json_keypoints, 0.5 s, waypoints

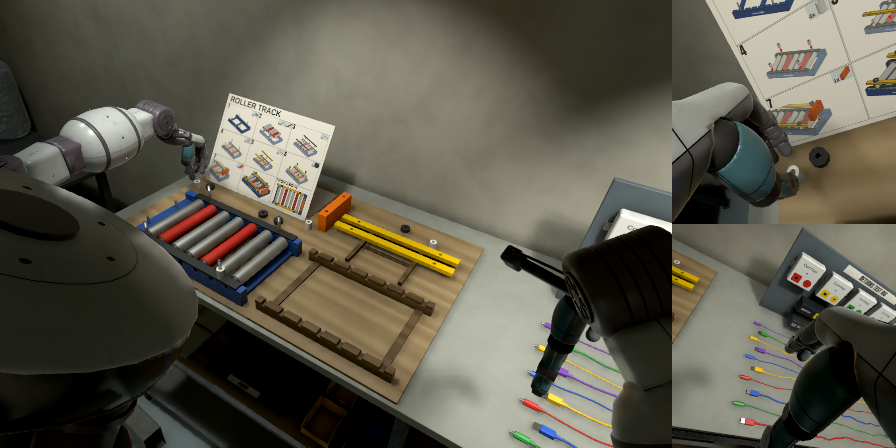R 637 -256 320, 0 0 -100, 100 0 0, 119, tips 21 -14 152, 30 130 154, 6 130 155. L 695 892 75, 0 -2 -100, -88 -47 1, 23, tips 21 -36 154, 30 -80 155, 6 -80 154. Base. Camera 128 -288 795, 59 55 -59, 72 -70 6
{"right": {"points": [636.6, -256.2, 440.0, 567.1, -256.3, 320.0, 706.1, -256.4, 320.1], "thumb": [21.3, -13.6, 151.9], "index": [29.9, 129.6, 153.6], "middle": [5.8, 130.3, 154.5]}, "left": {"points": [695.5, 894.4, 195.4, 676.3, 881.6, 75.6, 714.3, 902.0, 75.1], "thumb": [21.5, -36.4, 153.5], "index": [29.5, -79.9, 154.5], "middle": [5.9, -79.9, 154.2]}, "base": [0.0, 0.0, 0.000]}

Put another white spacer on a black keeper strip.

{"right": {"points": [635.1, -256.3, 439.8, 565.7, -256.3, 319.8, 704.7, -256.4, 319.8], "thumb": [21.2, -13.5, 151.9]}, "left": {"points": [697.4, 892.1, 163.5, 678.7, 881.4, 43.5, 716.7, 902.3, 43.5], "thumb": [21.5, -36.7, 153.5], "middle": [6.0, -79.8, 154.3]}, "base": [-0.1, 0.1, 0.000]}
